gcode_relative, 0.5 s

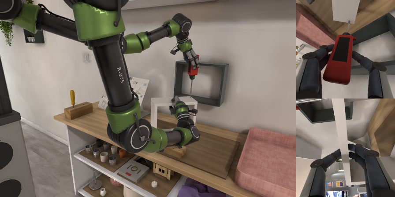R 634 -150 996, 71 70 0, 0 0 -100, 8, tips 0 -13 145, 12 12 146, -12 12 147. L 760 -193 1186, 27 -37 -89, 70 71 -8, 35, tips 0 20 141, 12 -32 148, -12 -31 148. Base. Camera -209 -552 1314, 79 53 -30, 56 -83 1

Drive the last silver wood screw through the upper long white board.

T1 G91 G1 X0.0 Y0.0 Z0.0 A0.0 B0.0 C0.0 S0.0
T1 M100 (thumb) 0.0 -0.5 1.1
T1 M100 (middle) 0.0 -0.2 -1.3
T2 G91 G1 X0.6 Y-0.3 Z-4.5 A0.0 B0.0 C0.0 S19.8
